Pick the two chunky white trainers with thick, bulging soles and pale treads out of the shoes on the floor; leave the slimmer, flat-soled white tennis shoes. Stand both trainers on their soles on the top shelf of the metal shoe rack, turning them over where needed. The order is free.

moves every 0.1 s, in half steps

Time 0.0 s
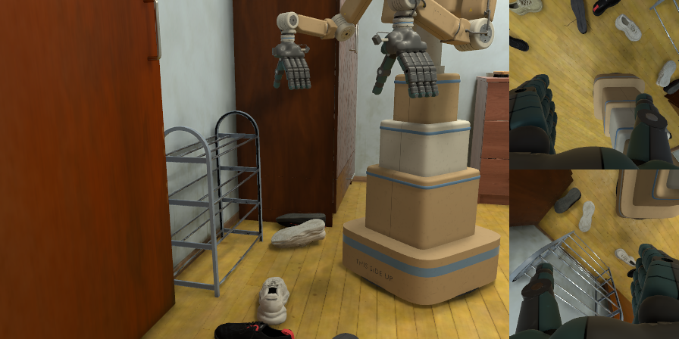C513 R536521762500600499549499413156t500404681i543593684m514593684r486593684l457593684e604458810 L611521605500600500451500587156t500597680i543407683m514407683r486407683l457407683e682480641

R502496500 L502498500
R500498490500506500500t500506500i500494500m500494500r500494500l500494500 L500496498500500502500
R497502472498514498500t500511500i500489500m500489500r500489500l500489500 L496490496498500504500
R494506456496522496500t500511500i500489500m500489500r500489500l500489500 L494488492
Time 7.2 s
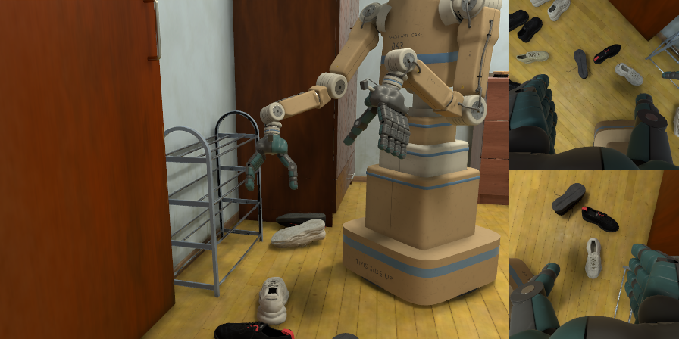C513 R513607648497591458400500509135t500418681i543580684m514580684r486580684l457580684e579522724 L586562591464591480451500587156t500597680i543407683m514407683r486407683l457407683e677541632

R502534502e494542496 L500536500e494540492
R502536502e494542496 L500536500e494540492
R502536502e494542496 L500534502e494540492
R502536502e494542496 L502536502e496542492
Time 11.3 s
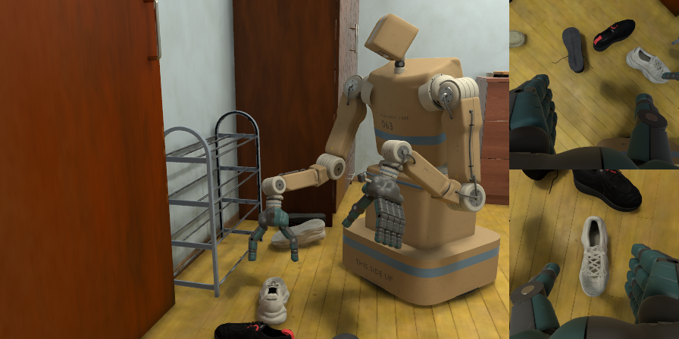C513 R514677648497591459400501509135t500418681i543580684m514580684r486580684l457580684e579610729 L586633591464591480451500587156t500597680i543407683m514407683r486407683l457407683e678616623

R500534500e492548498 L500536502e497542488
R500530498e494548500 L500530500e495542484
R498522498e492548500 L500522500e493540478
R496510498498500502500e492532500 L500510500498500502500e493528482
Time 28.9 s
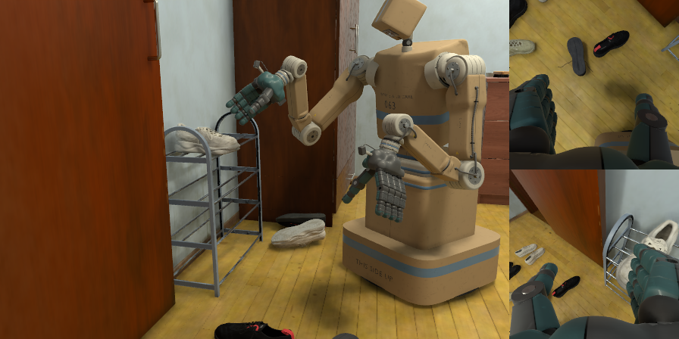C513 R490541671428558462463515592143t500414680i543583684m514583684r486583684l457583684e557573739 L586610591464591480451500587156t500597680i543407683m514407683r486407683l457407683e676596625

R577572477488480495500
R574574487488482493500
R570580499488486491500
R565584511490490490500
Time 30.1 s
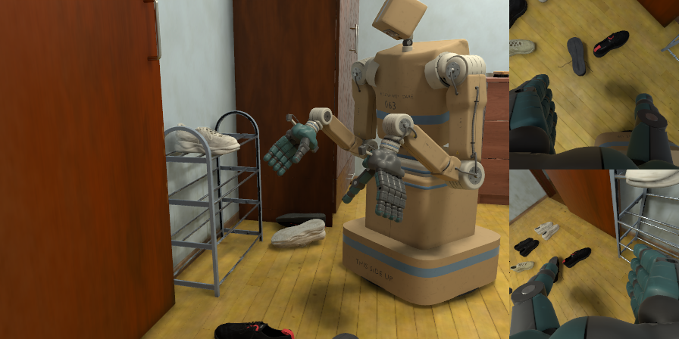C513 R528593685441559445454531583143t500414680i543583684m514583684r486583684l457583684e626595767 L586610591463591480451500587156t500597680i543407683m514407683r486407683l457407683e676596625

R545564574508504498500
R543560574510502500500
R545560576510502500500
R547558576510504500500
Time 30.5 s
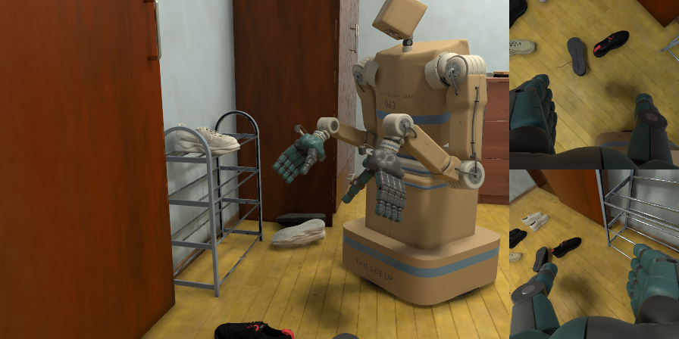C513 R538609704440563451456525586143t500414680i543583684m514583684r486583684l457583684e644588782 L586610591463591480451500587156t500597680i543407683m514407683r486407683l457407683e676596625

R549556576510504500500
R547554576512502499500
R547556578512502497500
R547554576510504500500
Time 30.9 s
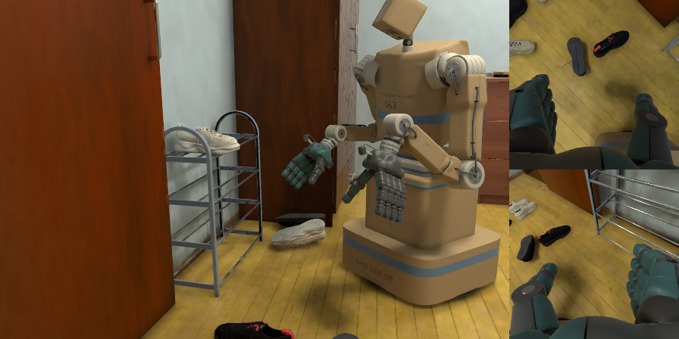C513 R548622721440567457458518589143t500414680i543583684m514583684r486583684l457583684e659576793 L586610591463591480451500587156t500597680i543407683m514407683r486407683l457407683e676596625

R547556576510504500500
R547556576510504500500
R545556576510504500500
R545556578510504500500
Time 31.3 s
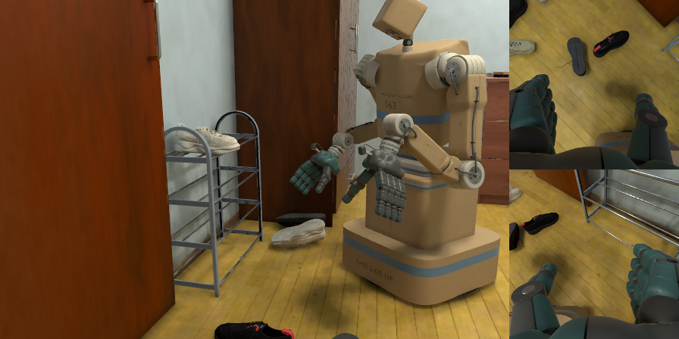C513 R558634737439570464460512591143t500414680i543583684m514583684r486583684l457583684e669564800 L586610591463591480451500587156t500597680i543407683m514407683r486407683l457407683e676596625

R543556578508504500500
R541556578508504500500
R539558578508506502500
R539558580508506502500
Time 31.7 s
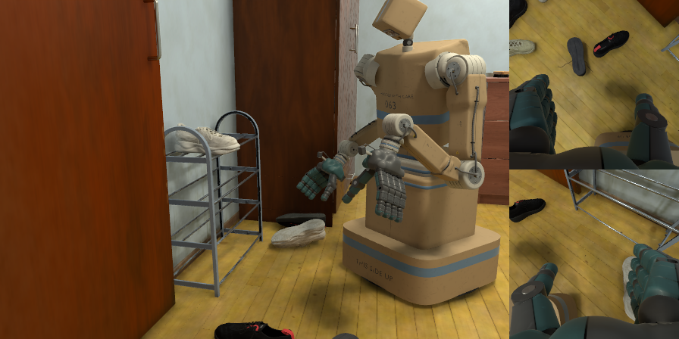C513 R567648755437572469463507593143t500414680i543583684m514583684r486583684l457583684e672556805 L586610591463591480451500587156t500597680i543407683m514407683r486407683l457407683e676596625

R535558581506508502500
R533560581506508502500
R533560579506508504500
R531560579506508504500
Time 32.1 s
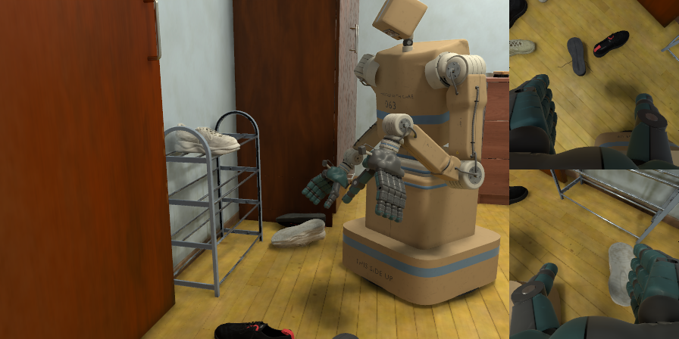C513 R574661773435572475467503594143t500414680i543583684m514583684r486583684l457583684e672554807 L586610591463591480451500587156t500597680i543407683m514407683r486407683l457407683e676596625

R529562577506510504500
R529564573504510506500
R529564569504510506500
R521556561504510504500
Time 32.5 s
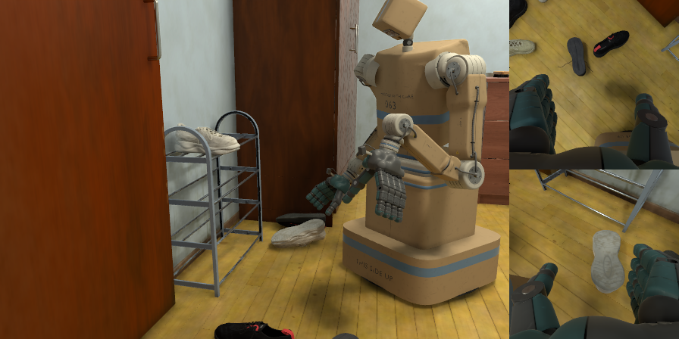C513 R579673787431570481473499596143t500414680i543583684m514583684r486583684l457583684e669558806 L586610591463591480451500587156t500597680i543407683m514407683r486407683l457407683e676596625

R512546550502508504500
R510538540502508504500
R505522522
R502504506
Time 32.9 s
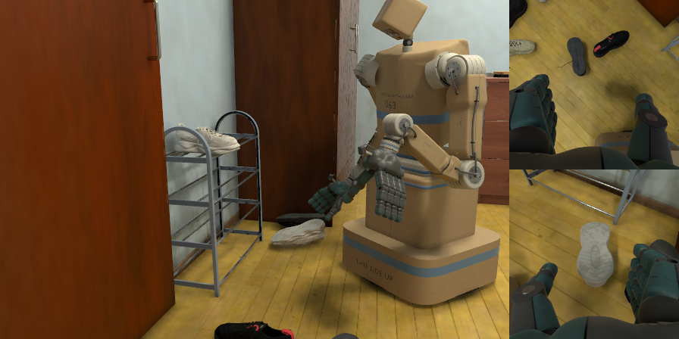C513 R582682797428568486478497597143t500414680i543583684m514583684r486583684l457583684e665563805 L586610591464591479451500587156t500597680i543407683m514407683r486407683l457407683e676596625

hold
hold
hold
R500498500
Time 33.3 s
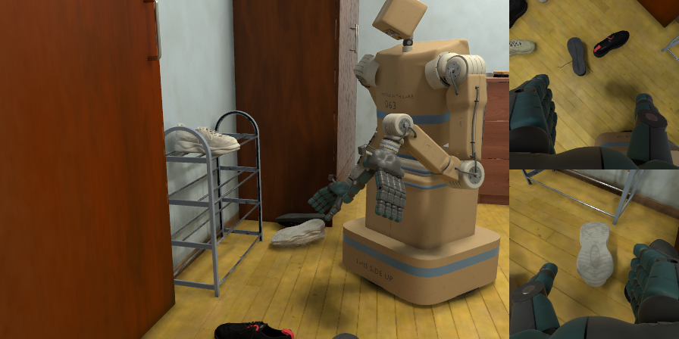C513 R582683797428569486478497598143t500414680i543583684m514583684r486583684l457583684e665563804 L586610591463591479451500587156t500597680i543407683m514407683r486407683l457407683e676596625

R496508500t500505500i500496500m500496500r500496500l500496500
R486526501500498500500
R476544499t500505500i500496500m500496500r500496500l500496500
R470556497t500504500i500496500m500496500r500496500l500496500
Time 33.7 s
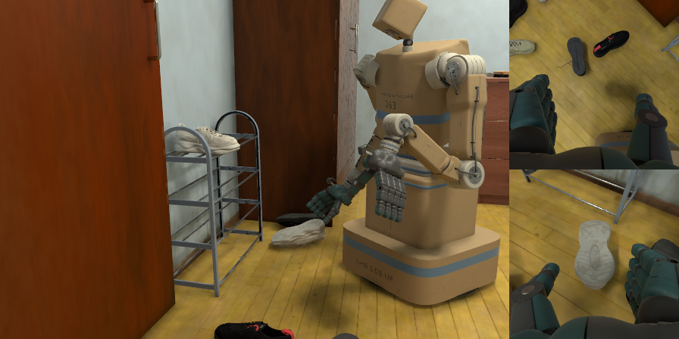C513 R579688797429569485477497597135t500418681i543579684m514579684r486579684l457579684e660568803 L586610591464591479451500587156t500597680i543407683m514407683r486407683l457407683e676596625

R468560495t500506501i500498500m500498500r500498500l500498500
R470558495t500501500
R474550497t500506501i500499500m500499500r500499500l500499500
R478540497t500514502i500495501m500495501r500495501l500495501
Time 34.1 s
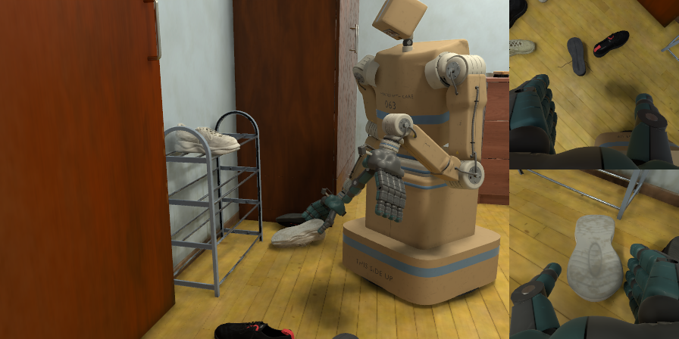C513 R573701796428568485477497597130t500421681i543577684m514577684r486577684l457577684e648579797 L586610591464591479451500587156t500597680i543407683m514407683r486407683l457407683e676596625

R484530499502500500500t500501500i500500499m500500499r500500499l500500499
R486524499t500496499i500500499m500500499r500500499l500500499
R490516498i500502499m500502499r500502499l500502499
hold
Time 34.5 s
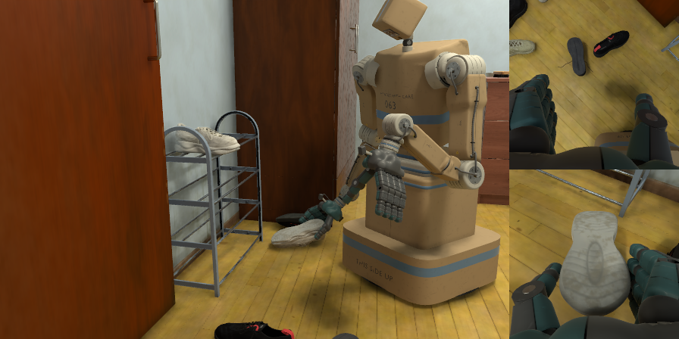C513 R570707795428568485477497597126t500424681i543576683m514576683r486576683l457576683e639584792 L586610591463591479451500587156t500597680i543407683m514407683r486407683l457407683e676596625

hold
hold
hold
hold
R498498500
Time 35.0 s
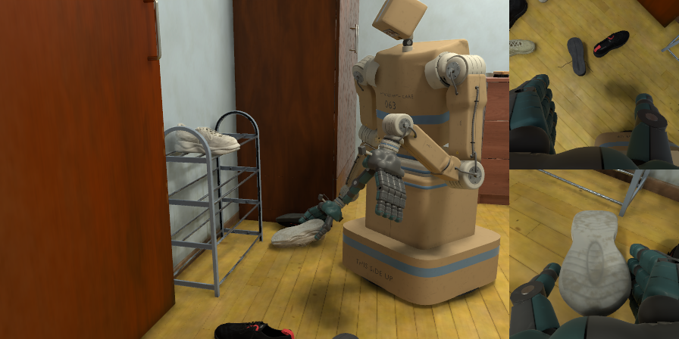C513 R570708795429568485477497597129t500421681i543576683m514576683r486576683l457576683e639584792 L586610591464591479451500587156t500597680i543407683m514407683r486407683l457407683e676596625

hold
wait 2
Rt500502500i500497500m500497500r500497500l500497500
Rt500508500i500491500m500491500r500491500l500491500
Rt500511500i500488500m500488500r500488500l500488500
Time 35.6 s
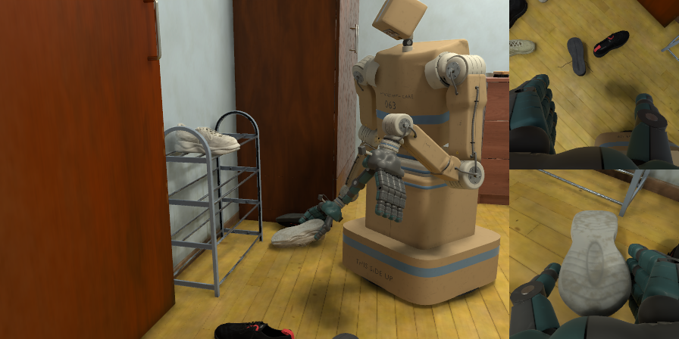C513 R569708795429569485477497597121t500424681i543571683m514571683r486571683l457571683e639584792 L586610591463591479451500587156t500597680i543407683m514407683r486407683l457407683e676596625

Rt500511500i500487500m500487500r500487500l500487500
Rt500511500i500488500m500488500r500488500l500488500
Rt500511500i500488500m500488500r500488500l500488500
Rt500511500i500488500m500488500r500488500l500488500
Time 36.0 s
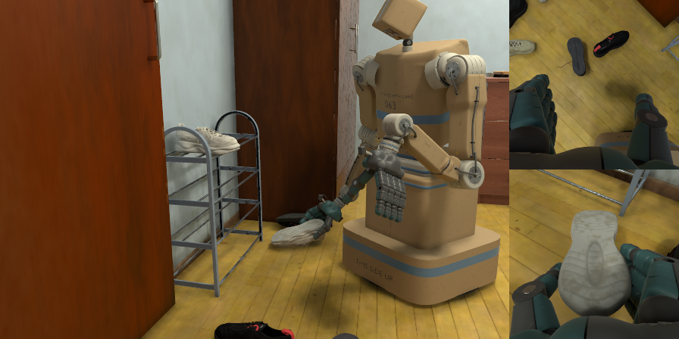C513 R569708795429569485477497597095t500436681i543557683m514557683r486557683l457557683e639584792 L586610591463591479451500587156t500597680i543407683m514407683r486407683l457407683e676596625

Rt500511500i500488500m500488500r500488500l500488500
Rt500511500i500488500m500502500r500488500l500488500
Rt500499500i500502500r500488500l500488500
Rr500488500l500488500
hold
Rr500488500l500488500
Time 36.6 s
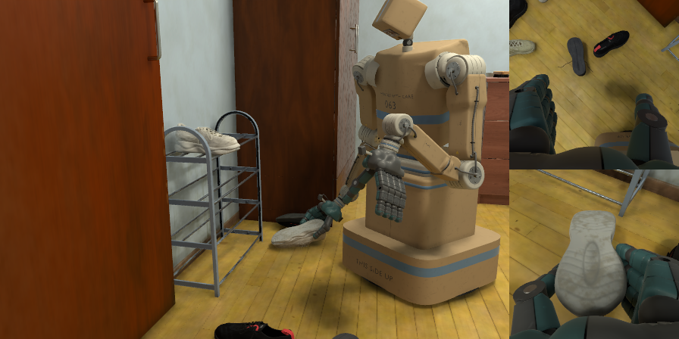C513 R569708795429568485477497597086t500438681i543550684m514550684r486550684l457550684e639584792 L586610591463591479451500587156t500597680i543407683m514407683r486407683l457407683e676596625

Rr500488500l500488500
hold
Rt500500499r500488500l500488500
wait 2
Rr500488500l500488500
Rt500501501
R500496500
Rt500507500i500498499m500498499r500498499l500498499
Rt500519500i500493499m500493499r500493499l500493499
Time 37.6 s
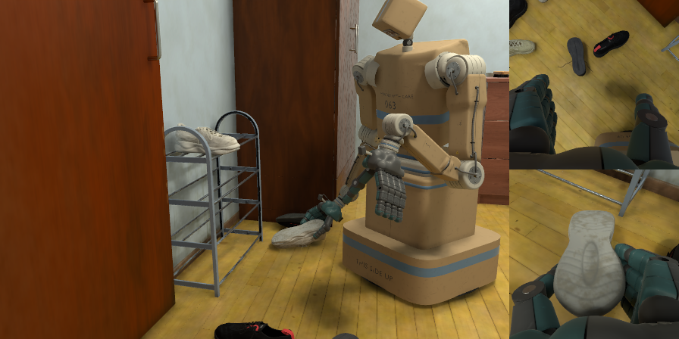C513 R569708795429569485477497597086t500436680i543548684m514548684r486548684l457548684e639584792 L586610591463591479451500587156t500597680i543407683m514407683r486407683l457407683e676596625

Rt500530497i500488498m500488498r500488498l500488498
R500496502502498502500t500532496i500487498m500487498r500487498l500487498
R500490508512488503500t500531496i500485498m500485498r500486498l500486498
R499482514522476507500i500484498m500484498r500486498l500486498
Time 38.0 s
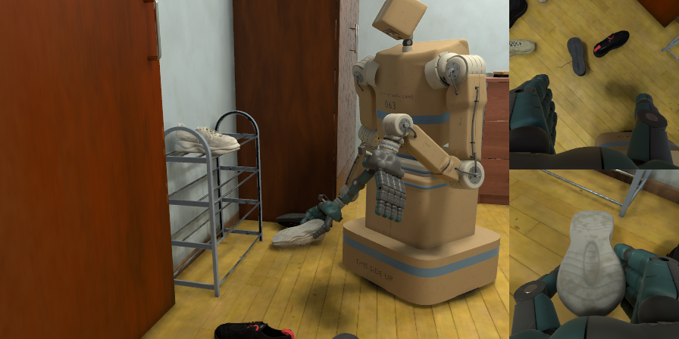C513 R569708796428568485474493596077t500444680i543546683m514546683r486546683l457546683e639584792 L586610591464591479451500587156t500597680i543407683m514407683r486407683l457407683e676596625

R497474520532464511500
R493470522539456514500
R491466522543452514500
R485464521545452516500
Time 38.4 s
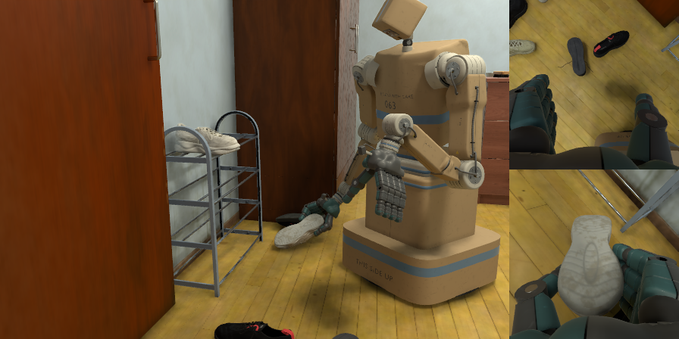C513 R568703801428567482448465578073t500445680i543544683m514544683r486544683l457544683e640581797 L586610591464591479451500587156t500597680i543407683m514407683r486407683l457407683e676596625

R477466517547450520500
R473468513547450520500
R468464507547452520500
R468462503547452522500
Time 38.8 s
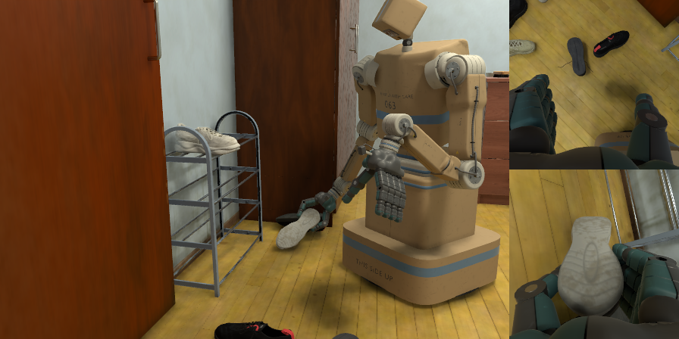C513 R562697803427565479433435536073t500445680i543543683m514544683r486543683l457543683e639578802 L586610591464591479451500587156t500597680i543407683m514407683r486407683l457407683e676596625

R464458502547452522500
R462456498547452522500
R462454494545454522500
R464454492545454524500
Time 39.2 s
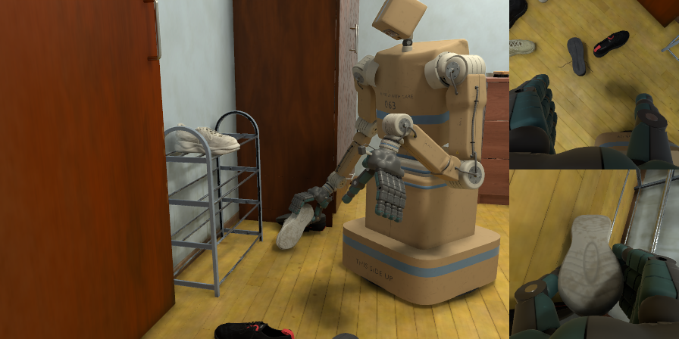C513 R554689803426562475440422485073t500445680i543543683m514543683r486543683l457543683e638574807 L586610591464591479451500587156t500597680i543407683m514407683r486407683l457407683e676596625

R463454488547454524500
R463452486547454526500
R465454483547454526500
R469458483547454526500
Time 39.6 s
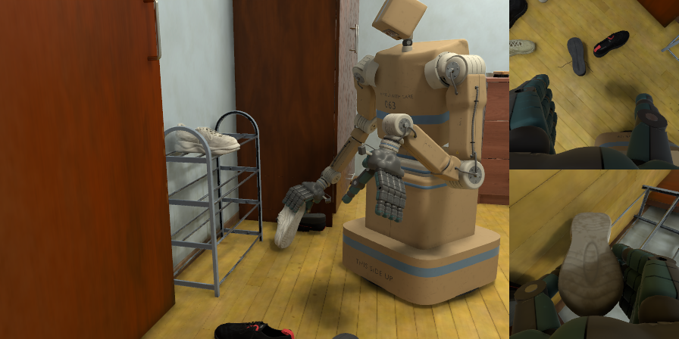C513 R545680800425559471467428439073t500445680i543543683m514543683r486543683l457543683e637570811 L586610591464591479451500587156t500597680i543407683m514407683r486407683l457407683e676595625

R475462483547456526500
R479466483547456528500
R483470483547456528500
R487476485547456528500
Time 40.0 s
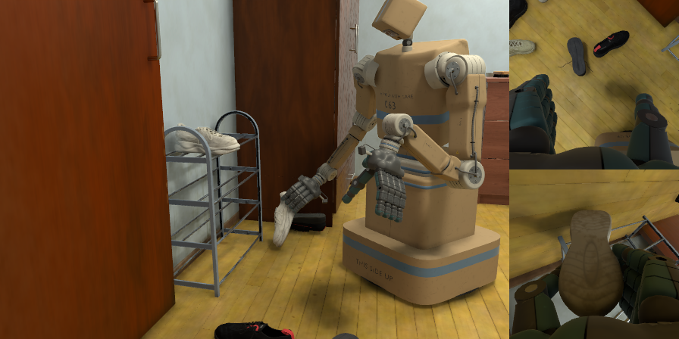C513 R541674797424556467500449414073t500445680i543543683m514543683r486543683l457543683e636568814 L586610591464591479451500587156t500597680i543407683m514407683r486407683l457407683e676596625

R497486488547458528500
R510500492547460524500
R532526505545464514500
R553548518540472500500
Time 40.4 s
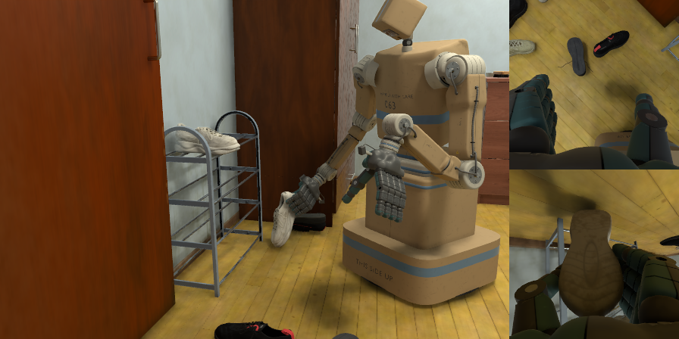C513 R542676795426557464538490408073t500445680i543543683m514543683r486543683l457543683e636568813 L586610591464591479451500587156t500597680i543407683m514407683r486407683l457407683e676595625

R565562529529484485500
R563576533521494473500
R553584530517500469500
R545584520515502469500
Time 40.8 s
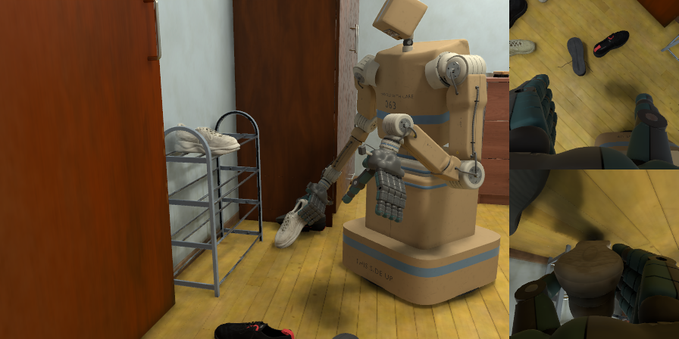C513 R557691803439573470544501410071t500446679i543543683m514543683r486543683l457543683e637570811 L586610591463591479451500587156t500597680i543407683m514407683r486407683l457407683e676596625

R533578513513500471500
R522570509511500472500
R514558503509498474500
R510548502507496478500
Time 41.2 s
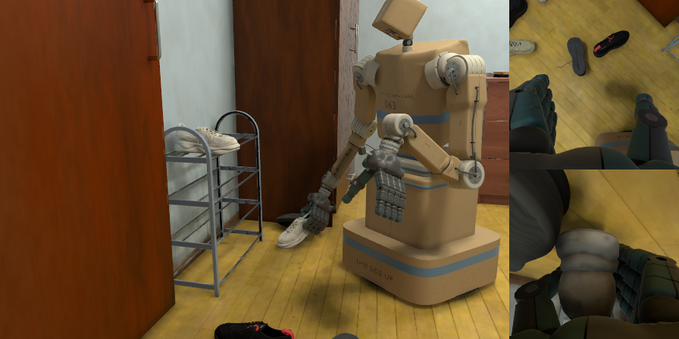C513 R563706806451585479543502410071t500446679i543543683m514543683r486543683l457543683e632576806 L586610591464591479451500587156t500597680i543407683m514407683r486407683l457407683e676596625

R508540500505496480500
R506534498503496482500
R504522498
hold
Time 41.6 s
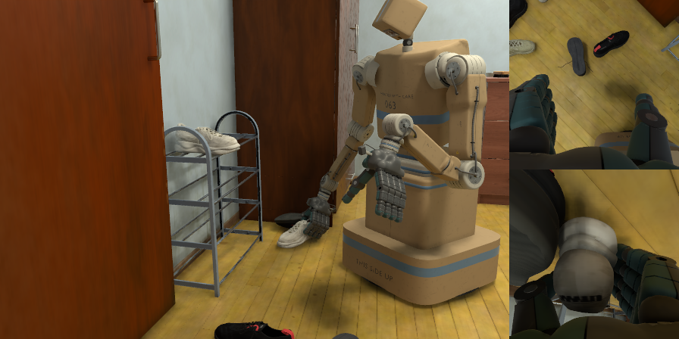C513 R565711807457589483542503409072t500445679i543543683m514543683r486543683l457543683e628579802 L586610591463591479451500587156t500597680i543407683m514407683r486407683l457407683e676596625

R500506496
hold
hold
hold
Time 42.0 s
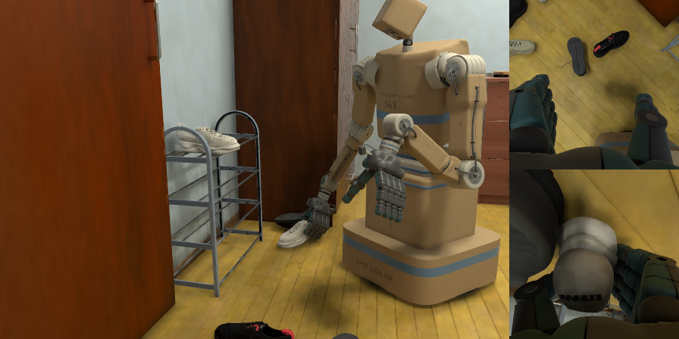C513 R565712807458589482543502410072t500445679i543543683m514543683r486543683l457543683e628579802 L586610591464591479451500587156t500597680i543407683m514407683r486407683l457407683e676596625

R498508496502496490500t500520498i500491499m500491499r500492499l500492499
Rt500507500i500497500m500497500r500497500l500497500
Rt500499500i500501500m500501500r500501500l500501500
Rt500499500i500501500m500501500r500501500l500501500
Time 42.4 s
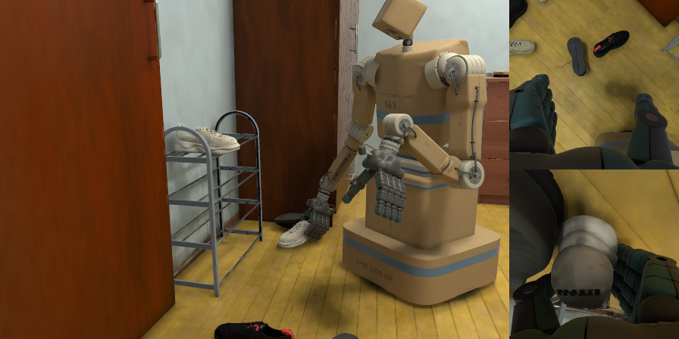C513 R565713806460590483543502410077t500442679i543545684m514545684r486545684l457545684e627580802 L586610591464591479451500587156t500597680i543407683m514407683r486407683l457407683e676596625

Rt500499500i500501499m500501499r500501499l500501499
R496500500498498496500i500502500m500502500r500502500l500502500
Rt500497501i500507500m500507500r500506500l500506500
R498496500t500491501i500515500m500515500r500513500l500513500
